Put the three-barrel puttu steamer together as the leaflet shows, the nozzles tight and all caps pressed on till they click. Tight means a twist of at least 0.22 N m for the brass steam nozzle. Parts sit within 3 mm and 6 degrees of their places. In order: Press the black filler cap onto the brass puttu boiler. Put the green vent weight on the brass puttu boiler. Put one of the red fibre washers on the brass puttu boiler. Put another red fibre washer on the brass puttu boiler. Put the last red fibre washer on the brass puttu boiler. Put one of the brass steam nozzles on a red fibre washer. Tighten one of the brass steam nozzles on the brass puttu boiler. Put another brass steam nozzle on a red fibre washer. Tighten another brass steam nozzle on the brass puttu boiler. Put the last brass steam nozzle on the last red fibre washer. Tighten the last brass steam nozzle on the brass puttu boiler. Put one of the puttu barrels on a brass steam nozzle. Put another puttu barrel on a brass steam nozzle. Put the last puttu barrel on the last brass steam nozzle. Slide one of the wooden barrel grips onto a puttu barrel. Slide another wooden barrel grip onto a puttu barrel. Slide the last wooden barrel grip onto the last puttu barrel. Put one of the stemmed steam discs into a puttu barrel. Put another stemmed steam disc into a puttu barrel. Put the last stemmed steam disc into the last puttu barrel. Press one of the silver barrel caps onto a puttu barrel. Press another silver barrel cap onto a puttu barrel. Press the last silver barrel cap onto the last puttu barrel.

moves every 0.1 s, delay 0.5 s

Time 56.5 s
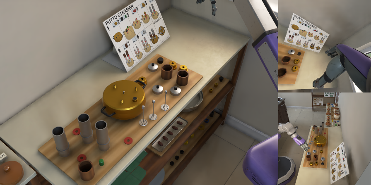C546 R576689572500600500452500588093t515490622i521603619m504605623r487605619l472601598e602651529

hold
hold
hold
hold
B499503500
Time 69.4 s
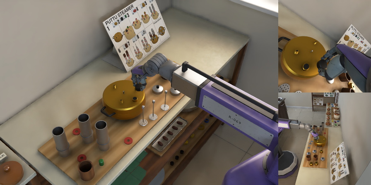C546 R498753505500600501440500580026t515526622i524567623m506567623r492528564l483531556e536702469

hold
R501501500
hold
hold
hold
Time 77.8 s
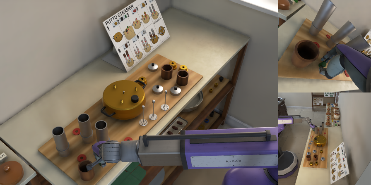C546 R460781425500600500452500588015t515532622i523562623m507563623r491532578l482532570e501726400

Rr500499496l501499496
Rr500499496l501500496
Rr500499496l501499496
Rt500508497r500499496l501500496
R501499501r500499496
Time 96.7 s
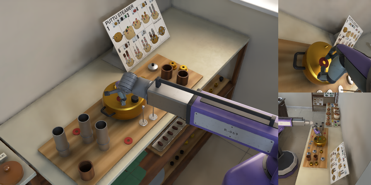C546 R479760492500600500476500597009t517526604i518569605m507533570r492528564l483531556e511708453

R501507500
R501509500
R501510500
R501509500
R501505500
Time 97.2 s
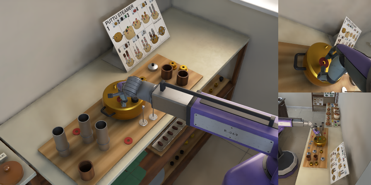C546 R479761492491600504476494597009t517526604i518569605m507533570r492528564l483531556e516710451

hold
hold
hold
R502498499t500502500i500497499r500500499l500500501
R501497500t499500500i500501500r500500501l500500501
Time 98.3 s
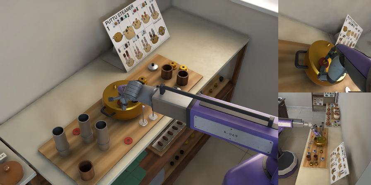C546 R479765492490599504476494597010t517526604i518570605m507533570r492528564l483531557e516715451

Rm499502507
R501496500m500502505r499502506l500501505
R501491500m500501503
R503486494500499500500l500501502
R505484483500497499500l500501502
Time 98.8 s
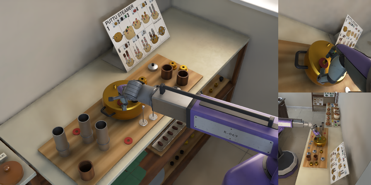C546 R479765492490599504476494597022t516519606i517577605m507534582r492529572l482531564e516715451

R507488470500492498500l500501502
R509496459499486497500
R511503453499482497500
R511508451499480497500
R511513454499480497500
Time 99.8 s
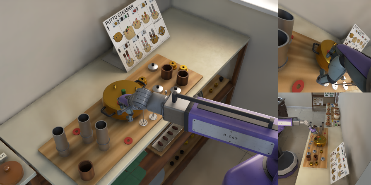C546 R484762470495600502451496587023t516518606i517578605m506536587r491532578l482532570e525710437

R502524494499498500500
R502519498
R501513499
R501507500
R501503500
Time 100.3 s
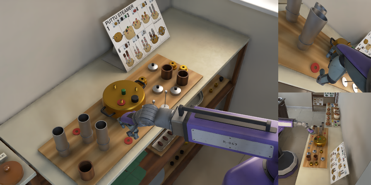C546 R487777455500600501431500573023t516518606i517578605m506536587r491532578l482532570e532721428

hold
hold
hold
hold
hold
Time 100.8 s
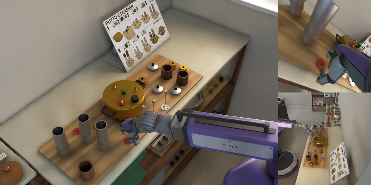C546 R487783455500600500431500572023t516518606i517578605m506536587r491532578l482532570e532726427

R501504500500499500500
R501509500
R501511501
R501510501t500502499i500498500
R502507500t501504498i500495500
Rt501504498
R501501500t501504499i501495501
Rt501505499i501495500
hold
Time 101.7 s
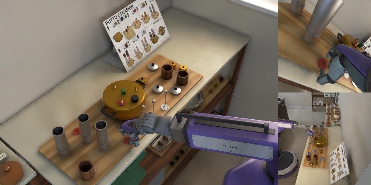C546 R487786455500600500430500572023t516518606i517578605m506536587r491532578l482532570e532729428

Rt500503500i500495500
Rt500498500i499500500
Rt499500500i500498500m500500499r500499498l501500500
Rt500502499i501497499m500498496r501499496l501499497
Rt500503499i501496499l502499496
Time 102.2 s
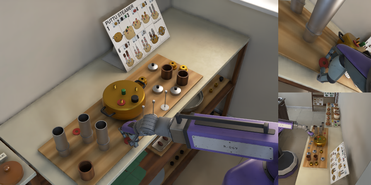C546 R487788455499600500430500572015t517524604i517573605m506536587r491532578l482532570e532730428

Rt500503499i500496499m500498496r500499496
Rt500503499m500498496r500499496l501499496
Ri500496500m500498496r500499496
R501499500t500504499m500499496r500499496l501500496
R501496500i501496500m500499496r500499496l501500497
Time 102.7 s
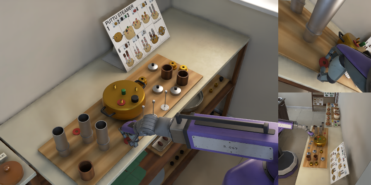C546 R487788455500600500430500572012t517525604i518570604m506535584r491531576l482532568e532730428

R501491500t501505499i501495499m500499496r500499496l501500497
R501486500m501499496r500499496l501500497
R502477502t500505498i500494498m501500496r500499496
R502465505
R502455512501499500500t500506498i501494498m500500497r500500497l500500499
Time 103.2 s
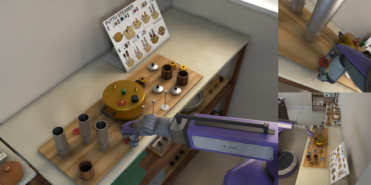C546 R487788455500600500430500572010t517526604i517569604m506532579r492530572l483531563e532730428

R504450521500496500500
R506453533500493500500m500501498r500500497
R508460544500489500500
R508472552500486500500
R509482557500485500500
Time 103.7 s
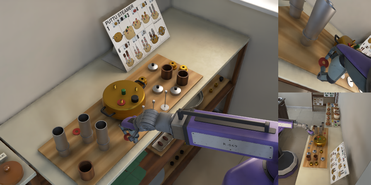C546 R488777456500600500430500572009t518526604i517569605m507532573r492528567l484531558e533719429

R509490559500486500500
R509494558501487501500
R509497554501487501500
R509499549500488500500
R508500543500490500500
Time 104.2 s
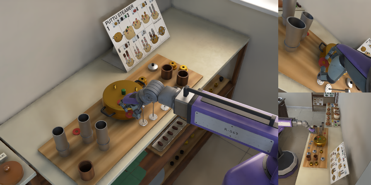C546 R490759473500600500421500561010t518526604i518569605m507533570r492528565l483530557e535707445

R507501536501494500500
R505503527501497501500
R504506519
R503506511
R502505504
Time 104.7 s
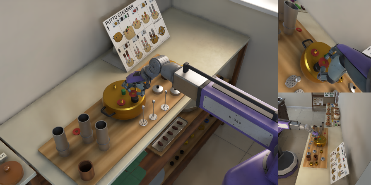C546 R494756502500600500408500540010t518526604i518569605m507533570r492528565l483530557e538705478

R501503500
hold
hold
hold
hold
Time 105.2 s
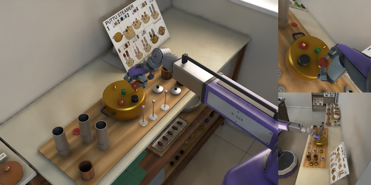C546 R495759513499600500407499536010t518526604i518569605m507533570r492528565l483530557e539707487

hold
R502499500498499501500
R502499501497499502500
R502500501494500504500
R503501501492500506500
R503501501491500507500
R503502501492500506500
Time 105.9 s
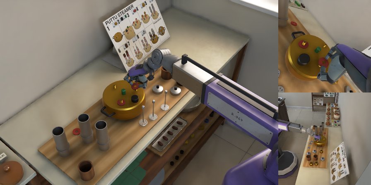C546 R495759513499600500407499536010t518526604i518569605m507533570r492528565l483530557e539708487

R502503500495500504500
R502504500497500502500
R501507500t500505499i501493497r500501498
R501509500
R501510500
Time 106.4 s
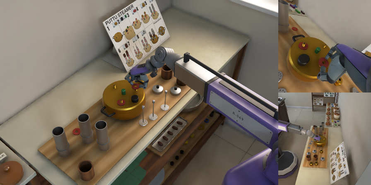C546 R495760513491599488407496536010t518526604i518569605m507533570r492528565l483530557e542710493

R501509500
hold
R501501499
hold
hold
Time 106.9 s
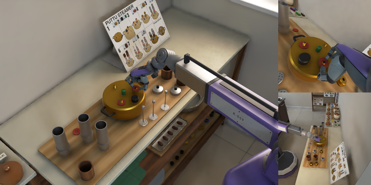C546 R495764513489598485407495536010t517526605i518568605m507533570r492529564l483530557e543713494

R502499500
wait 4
R502498499t500503499i501497499r500500499
R502496499t501500500i501500500r500499500
Rt500499500i500501500r499500500
Rt500498500r500500499
Ri499501500r500500499
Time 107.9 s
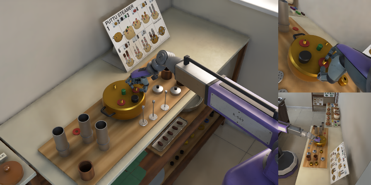C546 R495766513489598485407495536010t517526605i518568605m507533570r493529564l483530557e543716494

R501499500t499497500i499504500m500501506r500500503l500500504
Rt499495501i499507500m499502509r499501506l500501508
Rt499494501i499507500m499502509
Rt499496501m499502508r499502508l500500504
Rm500502507r499502506l500500505
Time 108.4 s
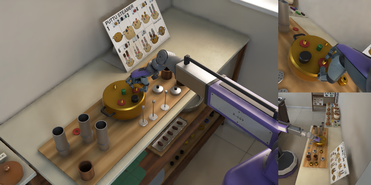C546 R496765513489598485407495536011t518525605i518569605m507533570r493528565l483530557e543715494

Ri500501500m500501506l500500505
Rr500501503l500502505
Rl500502504
Rl500501502
hold
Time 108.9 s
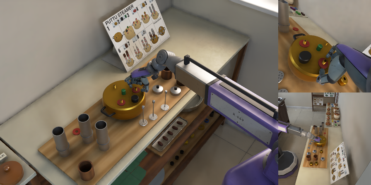C546 R496765513489598485407495536023t516518606i516577605m506535583r491530575l482531565e543715494

R501496499l500500501
R501490499
R496484497
R488478492501499500500
R476479483501495499500
R463485474502489499500
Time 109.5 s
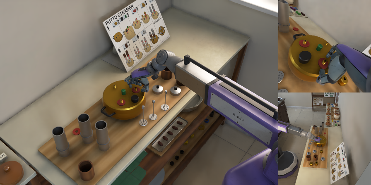C546 R496765513489598485407495536023t516518606i516578605m506536586r491531578l482532570e543715494

R454495469503485499500
R450500468503483499500
R450503467503482498500
R451504466504482499500
R452506466504482499500
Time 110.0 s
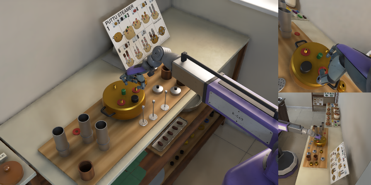C546 R489757508491599486405496532023t516518606i516578605m506536586r491531578l482532570e539709491

R452507467504482500500
R452510467504482500500
R452512467504482500500
R455515469504482500500
R458518471503483501500
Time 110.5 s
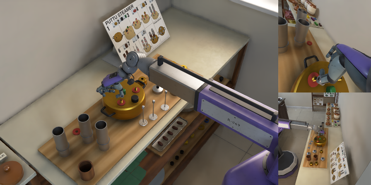C546 R462759491498600491400498500023t516518606i516578605m506536586r491531578l482532570e510708483

R464522475503486501500
R471525479502490501500
R478527483501493501500
R485525489
R492521494
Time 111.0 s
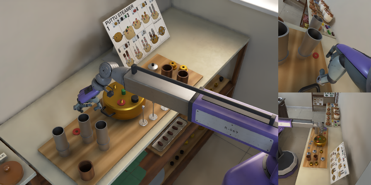C546 R441765477501600497404500472023t516518606i516578605m506536586r491531578l482532570e490712476

R497518497
R500512499
R501507500501500500500
R501503500
hold
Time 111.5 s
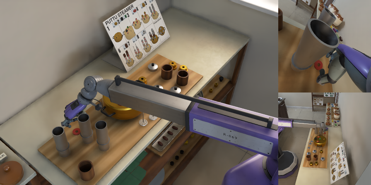C546 R428779468500600500409500459023t516518606i516578605m506536586r491531578l482532570e474725471

hold
hold
hold
hold
R502503500
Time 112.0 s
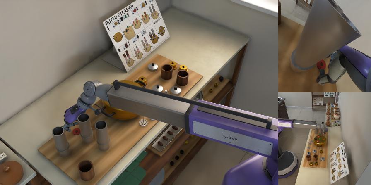C546 R428783468500600500409501459023t516518606i516578605m506536586r491531578l482532570e474728470

R502508500
R502510501
R501509500t500502499i500498500
R501506500500500501500t501504498i501495500
R501503499t501504498
Rt501504499i501495500
Rt500505499i500495500
hold
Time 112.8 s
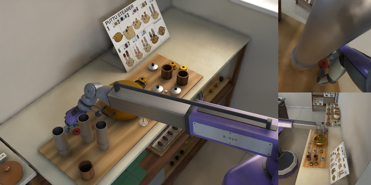C546 R428787468500600500409501459023t516518606i516577605m506536586r491531578l482532570e474732470

Rt500502500i500495500
Rt500500499i500498500r500500499
Rt501502499i501496499m500499497r500499496l501500497
Rt500503499m500498496l502499496
Rt500504499i500496499m500498496r500499496
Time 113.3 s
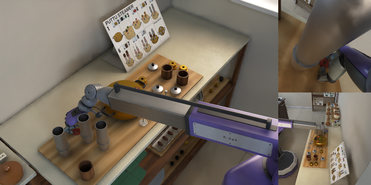C546 R428788468499600500409500459014t517525604i517572605m506536586r491531578l482532570e474733470

Rt500504499i500496499m500498496r500499496l501499496
Rm500498496r500499496
Rt501505499i501495499m500499496r500499496l501500496
R501499500m500499496r500499496l501500496
R501496500m500499496r500499496
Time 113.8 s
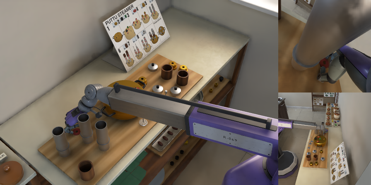C546 R428788468500600500409500459013t517524604i518570605m506534583r492531575l483531567e474733470

R502492500m500499496r500499496l501500497
R502486501t500506498i500495499m500499496r500499496
R505477504
R509467509m500500497r500500496l500501498
R516461517500503500500
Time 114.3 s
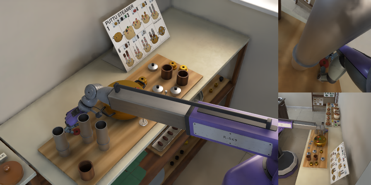C546 R428787468500600500409500459011t517525604i518569604m507532577r492529570l483531561e474733470

R525461527500507500500t501504499m500501498
R532465535500510500500t501502499i501496498m500501501r500501499l500500502
R536471540499512500500t500502499m500501503r500501501l500500504
R538477542499513500500t500503499i501495498
R539482544500513499500t500504499l501500502
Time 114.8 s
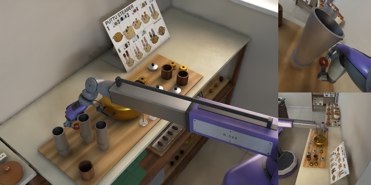C546 R430778470500600500409500460009t517526604i517569605m507531572r492528566l483531557e476725472

R539485544501513499500m500500499r499500498
R537488542501513500500i501494498m500500498r499500497l501500499
R535489539500512500500m500500497
R533490536500510500500t501505498r500500497
R529492532500508500500l501500499
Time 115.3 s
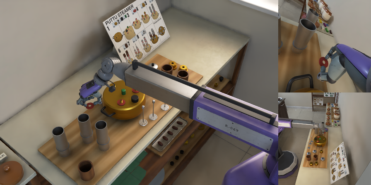C546 R448762491500600499402499480010t517526604i518569605m507532574r492529567l483531559e495711486

R525495527501506500500
R520498521
R514502514500502499500
R509504509
R504504503
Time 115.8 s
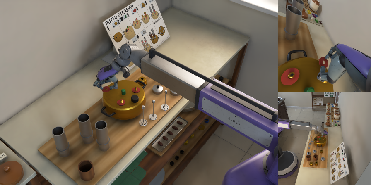C546 R463758509500600499400500497010t517526605i518569605m507532571r492529565l483531558e508707495

R502502500
hold
hold
hold
hold
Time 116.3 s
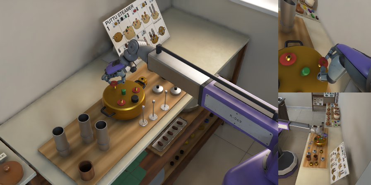C546 R470759517500600499400500502010t517526604i518569605m507532571r492529564l483531557e515708502

hold
R502499500501500502500
R502500500502500503500
R502501500503500504500
R502502500503500504500
R502503500
R502505500
R502508500500500501500
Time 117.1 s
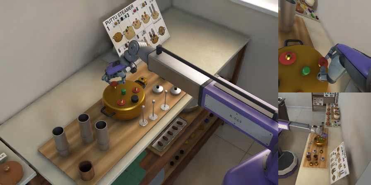C546 R470760517499600500400499502010t517526604i518569605m507532571r492529564l483531557e515708502

R502509499
R502509499
R501507500t500505499i501493497m500500499
R501504500
hold
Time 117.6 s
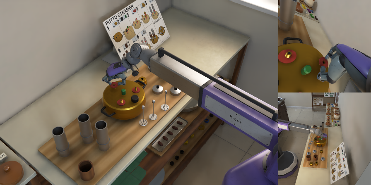C546 R470762518495600503400495502010t517526604i518569605m507532571r492529564l483531557e517711501

hold
R502497499t501504499i501495498
R502496500t500501499i500498499l500500501
Rt500499500i500501500r500500499l499500500
Rr501500500l501500500
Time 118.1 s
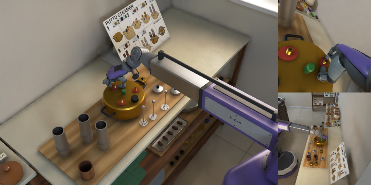C546 R470766518494600503400494502010t517525605i518568605m507533570r492529564l483531557e518715501

R501498499t500498500i500502500r500500501l501500500
Rt500497500i500504500m500501505r500500503l500500502
Rt499495501i499507500m500502509r499499506l500500509
Rt499495501i499507500m500502509r499501509l500500506
Rm500503508l500501509
Rm500502507
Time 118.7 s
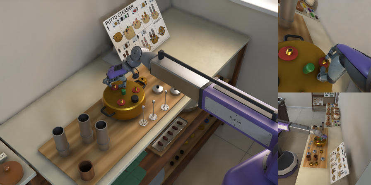C546 R470765518494600503400494502011t517525605i518569605m507533570r492529564l482531557e518714501

R502494500m500501506r500501503l500501506
R502489500r500501503l500501502
R501481500m500500502l500501502
R501476499l500501502
R501477499
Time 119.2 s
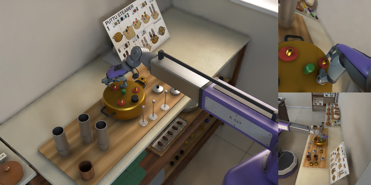C546 R470765518494600503400494502022t516519606i517577605m507535580r492529573l483531564e518714501

R502484500
R502491500
R502496500
hold
hold
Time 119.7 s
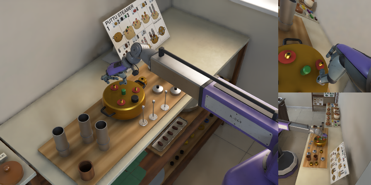C546 R470759518494600503400494502023t516518606i517577605m507536586r492531578l482532569e518709501

Rt500499501i500501502m500501501
Rt501495507i500507509m499506512
Rt503487513i502517514m498520528
Rt500478513i505520511m499547533
Rt497478509i506517505m501556524
Rt499486503i505509500m502547509
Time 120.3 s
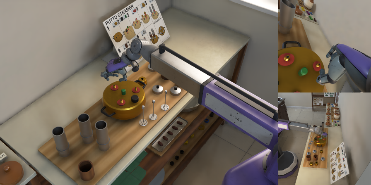C546 R470755518494600503400494502023t516518606i517578606m507536586r492531578l482532570e518706501

Rt501493501m501526501
Rt500497500i501502500
Rt498498500
R502496501t498505500i500497501m500496500
R505493502t499509500i500494502m500492500
